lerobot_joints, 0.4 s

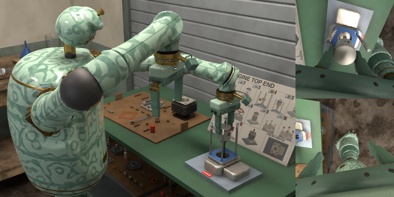R joints 141 47 -102 103 -103 130 -144, 400 -231 417, 0 0 -100, -44 -90 0, 110. L joints 95 15 -86 62 124 -113 36, 585 98 183, 1 -1 -100, -75 -66 0, 49. Torso joints 353. Base. Camera 470 -1203 833, -12 92 -38, 99 12 -3
{"right_j1.pos": 140.6, "right_j2.pos": 47.0, "right_j3.pos": -101.9, "right_j4.pos": 103.3, "right_j5.pos": -103.0, "right_j6.pos": 130.3, "right_j7.pos": -143.8, "right_grip.pos": 100, "left_j1.pos": 95.3, "left_j2.pos": 14.6, "left_j3.pos": -86.4, "left_j4.pos": 62.2, "left_j5.pos": 124.5, "left_j6.pos": -112.5, "left_j7.pos": 36.0, "left_grip.pos": 45, "t1.pos": 353.0, "forward.pos": 0.0, "left.pos": 0.0, "turn_left.pos": 0.0}

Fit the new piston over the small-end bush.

{"right_j1.pos": 140.6, "right_j2.pos": 47.0, "right_j3.pos": -101.9, "right_j4.pos": 103.4, "right_j5.pos": -103.0, "right_j6.pos": 130.3, "right_j7.pos": -143.8, "right_grip.pos": 100, "left_j1.pos": 94.3, "left_j2.pos": 14.7, "left_j3.pos": -86.4, "left_j4.pos": 62.6, "left_j5.pos": 123.2, "left_j6.pos": -111.5, "left_j7.pos": 35.6, "left_grip.pos": 38, "t1.pos": 353.0, "forward.pos": 0.1, "left.pos": -0.1, "turn_left.pos": 0.0}
